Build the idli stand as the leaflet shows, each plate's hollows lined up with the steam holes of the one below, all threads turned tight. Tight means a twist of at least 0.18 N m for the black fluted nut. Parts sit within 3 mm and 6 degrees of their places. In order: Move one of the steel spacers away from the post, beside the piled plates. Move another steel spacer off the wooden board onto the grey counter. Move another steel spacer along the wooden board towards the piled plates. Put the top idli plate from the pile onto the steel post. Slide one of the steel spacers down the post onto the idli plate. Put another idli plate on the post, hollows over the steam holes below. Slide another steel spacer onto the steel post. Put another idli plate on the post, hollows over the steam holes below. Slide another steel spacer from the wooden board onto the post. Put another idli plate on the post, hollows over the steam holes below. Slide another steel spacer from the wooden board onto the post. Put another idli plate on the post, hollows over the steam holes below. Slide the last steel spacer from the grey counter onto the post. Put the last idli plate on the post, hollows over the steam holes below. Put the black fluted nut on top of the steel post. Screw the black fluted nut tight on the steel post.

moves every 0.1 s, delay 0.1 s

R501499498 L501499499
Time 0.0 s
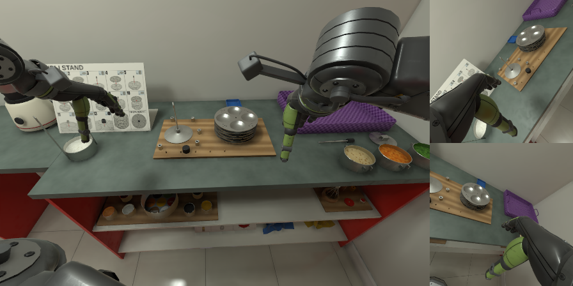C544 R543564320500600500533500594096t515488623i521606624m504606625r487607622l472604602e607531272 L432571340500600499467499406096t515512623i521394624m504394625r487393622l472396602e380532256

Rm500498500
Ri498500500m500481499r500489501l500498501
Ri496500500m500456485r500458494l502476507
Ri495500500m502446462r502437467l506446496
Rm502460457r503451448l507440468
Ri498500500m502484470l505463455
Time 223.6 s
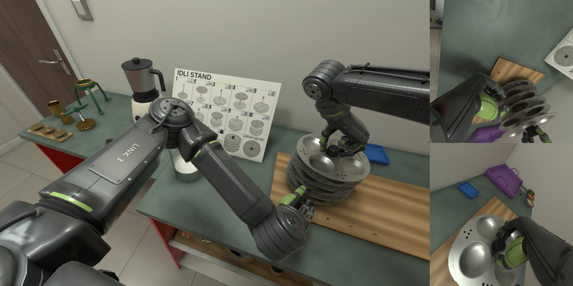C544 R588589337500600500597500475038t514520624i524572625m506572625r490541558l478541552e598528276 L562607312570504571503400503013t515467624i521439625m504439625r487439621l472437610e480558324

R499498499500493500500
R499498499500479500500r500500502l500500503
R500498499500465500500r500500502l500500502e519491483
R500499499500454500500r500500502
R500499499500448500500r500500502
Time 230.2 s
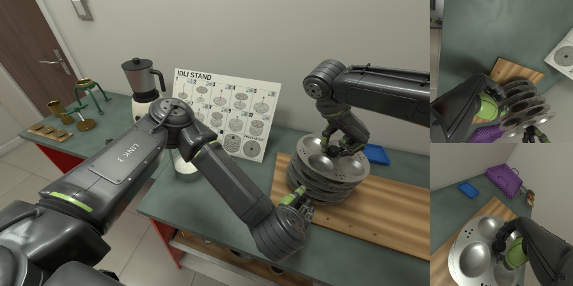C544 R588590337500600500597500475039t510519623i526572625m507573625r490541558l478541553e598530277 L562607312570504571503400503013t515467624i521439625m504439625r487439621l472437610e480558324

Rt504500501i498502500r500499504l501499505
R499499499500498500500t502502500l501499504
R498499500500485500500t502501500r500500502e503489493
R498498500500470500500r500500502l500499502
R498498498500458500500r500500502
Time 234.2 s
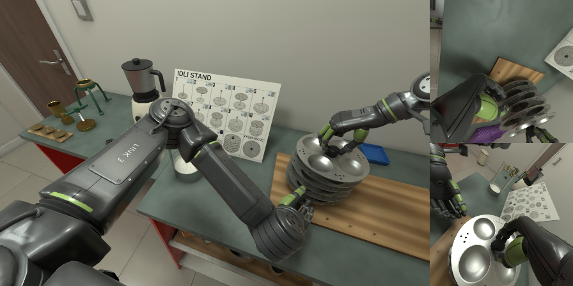C544 R587590337499600501407499538022t515526624i524563625m506563625r490540564l479539557e623553258 L562608312570504571503400503013t515467624i521439625m504439625r487439621l472437610e480558324

R499501499500515500500r500500497l501500498
R499504499500528499500r500500497l500500498e512496481
R500505499500538499500t504522493i498488496m499489495r500500497l500500498e513489478
R500507499500542500500t508525492i498487496m499487495l500500498e511485478
R500507500500543501500t511527491i498486495m499485494r500501497l500501498
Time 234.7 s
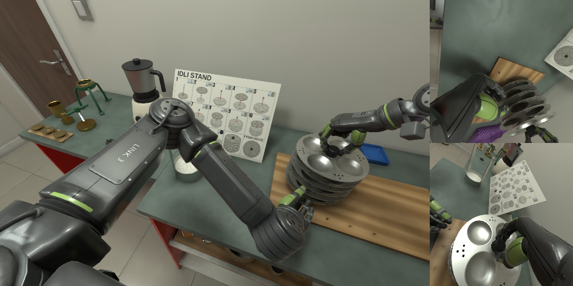C544 R587590338500600501439499579020t508527623i524561625m506563625r490540559l479539554e629548249 L562607312570504571503400503013t515467624i521439625m504439625r487439621l472437610e480558325

R500507499499543500500t513527491
R500507499499542500500t514527491i497487495l500501499
R500507499499544500500t515527491m499485493r499501499l500501499e497498506
R500507499499547500500
R500506498499550500500t516528490r500501499l500501499
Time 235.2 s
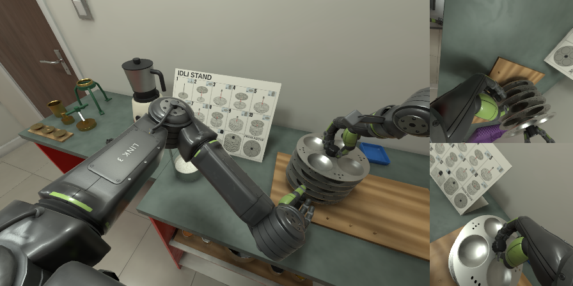C544 R588590338500600501514499599020t508527623i525559624m507563625r490541557l478541552e628543250 L562607313570504571503400503013t515467624i521439625m504439625r487439621l472437610e480558325

R500506498498554500500
R500506498498552500500t518528490m498484493r500502499e476493535
R500505497499544499500e476493531
R500505497499531499500
R500505497499516499500t519529489
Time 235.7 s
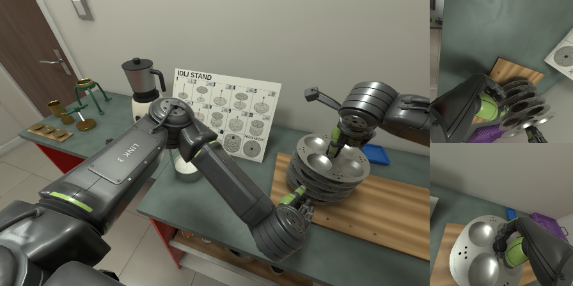C544 R588590338500600501578499562020t509527623i525559624m506564625r490543556l478542551e619540262 L562607312570504571503400503013t515467624i521439625m504439625r487439621l472437610e480558324

hold
R500505498498502500500
Rt520529489i496488496
hold
R499504498t511515496i498494498m500491497
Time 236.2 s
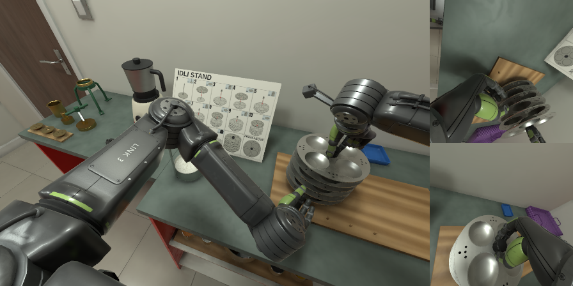C544 R588590338501600501583499556020t510526624i524560624m506564625r490543556l478542551e617540264 L562607312570504571503400503013t515467624i521439625m504439625r487439621l472437610e480558324

R500501499t499500500i501499500m500499500
R500500499t500498500i501502500m500502500
Rt501497500i501504500m500504500
Rt503493500i501512500m500510500r500499502l500499501
Rt505493500i499514500r500496503l501497503
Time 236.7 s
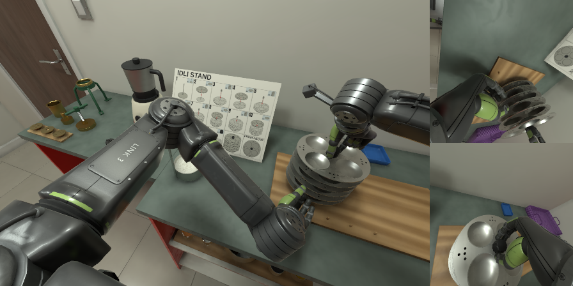C544 R588590337501600500583500555031t510521624i526565624m506569625r490543556l478541551e616540264 L562607312570504571503400503013t515467624i521439625m504439625r487439621l472437610e480558324

Rt505497501i498509501m500505500r500499505l501498505
Rr500499504
R499497499t502505500i499499500m500499500r500500507l500500506
R499494497501500501500t502513498i499495499m500495499r500500503l500500503
R500493497t501506500i500495500m500495500r500500504l500500503
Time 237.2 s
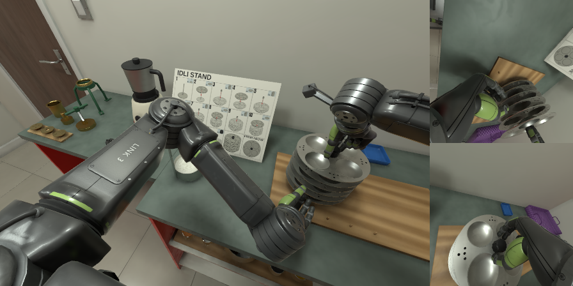C544 R588590337500600500583500555034t515523624i524572625m506572625r490540564l478539559e617539264 L562607312570504571503400503013t515467624i521439625m504439625r487439621l472437610e480558324

Rt500503501
Rt499496501i500497501m500496501
R499499499i500496500m500496500
Ri500495500m500495500
Ri500495500m500495500
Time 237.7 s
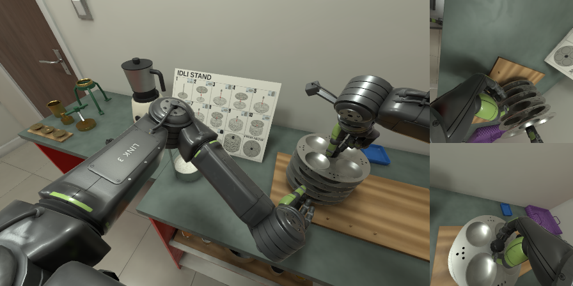C544 R588589337500600501583500555030t515521625i524567625m506566625r490540566l478539560e617539263 L562607312570504571503400503013t515467624i521439625m504439625r487439621l472437610e480558324

Ri500495500m500495500
Rt500503500i500499500m500499500
Rt501513498i499496499m500496498r500500498l501500499
Rt502523494i498491497m500491496r500500497l501500497
Rt502526492i498488496m499488495r500500497
Ri498487495m499488494r500500497l501500497
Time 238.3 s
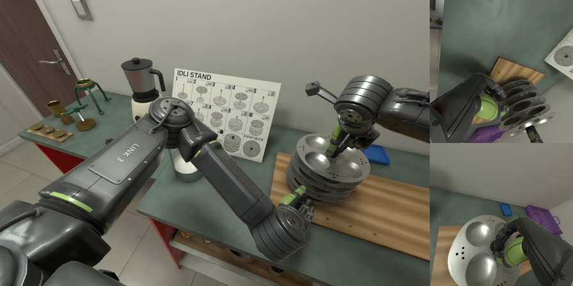C544 R588589337500600500583500555023t515525624i523564626m506563625r490540565l479539559e617539263 L562607312570504571503400503013t515467624i521439625m504439625r487439621l472437610e480558324

R499500500500507500500t502526492i498485495m499486494r500500497
R499502499500518500500t503527491i498485495r500500497l500500498
R498504499500529500500r500500497l500500498e481499520
R498507499499538500500t505529490i498485495m500486494l500500498e472489524
R498508498499540499500t508529490r500501497l500501498e468482523
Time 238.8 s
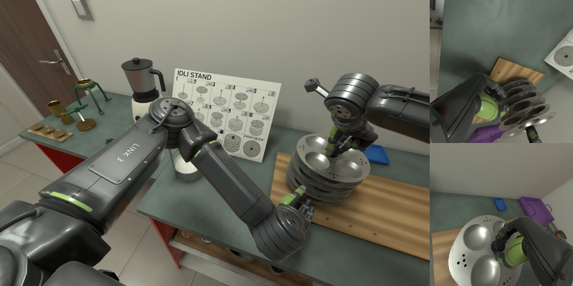C544 R588589337499600501594500533021t511526624i524562625m505562625r490540560l479539555e613539268 L562607312570504571503400503013t515467624i521439625m504439625r487439621l472437610e480558324

R498507497499536499500t512528490m500484493l500501498e469482519
R499506497499525500500t516528490m499482492e477488513
R499506497499512501500t520527491i496489496r499501499l500501499e489496506
R499506497499504501500t522527491r499501499l500501499
Rt523528490m497481491
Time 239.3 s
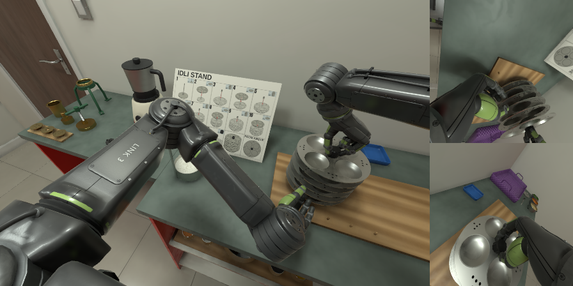C544 R589590337501600501599499483018t503528622i525559624m508564625r490541557l478541552e601530275 L562607312570504571503400503013t515467624i521439625m504439625r487439621l472437610e480558324

Rt524529490i497488495r500501499l500501499
R499503500t511514497i498492497m500492497
R499499503t496499500i500497500m503502501r500500501l500500501e496498502
R499498503t496497500i500500499m503505501r500499501l500499501e495496502
R499498502t498496499i500502499m501506500
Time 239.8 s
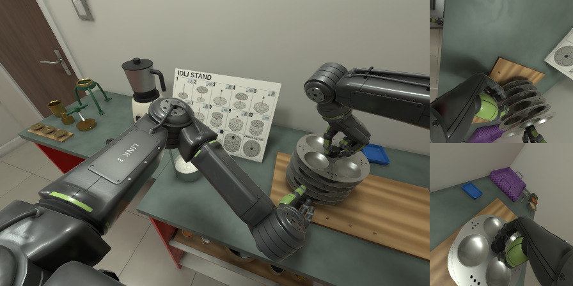C544 R588590337500600500598500482019t505528623i525562625m506562625r490542556l478542551e600530276 L562607313570504571503400503013t515467624i521439625m504439625r487439621l472437610e480558325

Rt503490500i500511499m501511499r500500502l501499502
Rt509490501i499512501m500510500r500498503l501499504
Rt510495502i499509501m499506500r500499505
Rt508500501m499501500
Rt504502501r500499503l500500502
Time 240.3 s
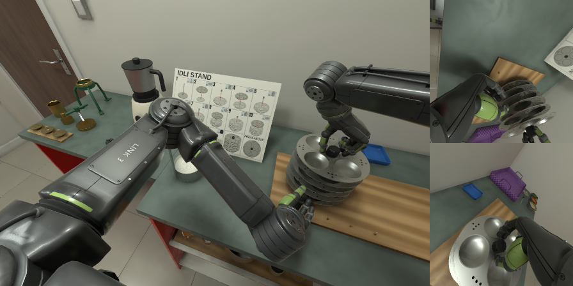C544 R588590337500600500598500482042t510517624i524573625m507575625r490540561l478540555e599529276 L562607312570504571503400503013t515467624i521439625m504439625r487439621l472437610e480558324

R500499499t502502500r500500502
Rr500500502l500500502
Rt501501500r500500502
Rr500500502
Rl500500501
R499499499500498500500
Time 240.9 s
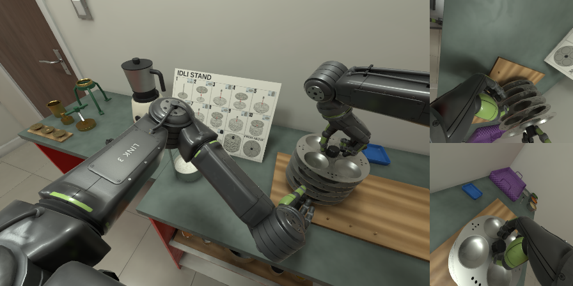C544 R588590337500600500598500482040t515520624i524574625m507575625r490540565l478540558e599529275 L562607312570504571503400503013t515467624i521439625m504439625r487439621l472437610e480558324

R499498499500486500500
R500498498500473500500l501499501
R500498498501461500500e524492478
R500498498501453500500
R499498498500450500500
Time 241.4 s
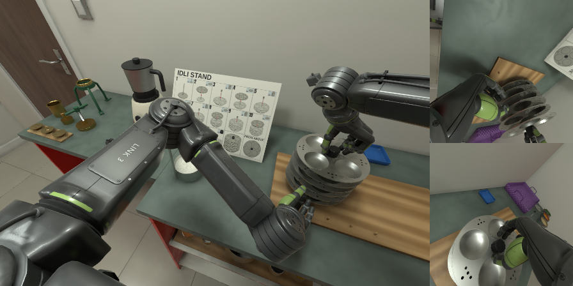C544 R588590337500600501596500527040t515520624i524574625m507575625r490540566l479539560e610526266 L562607312570504571503400503013t515467624i521439625m504439625r487439621l472437610e480558324

R499499498500451500500e531504466
R499499498500457500500
R498498498500465499500
R498498499501480500500
hold
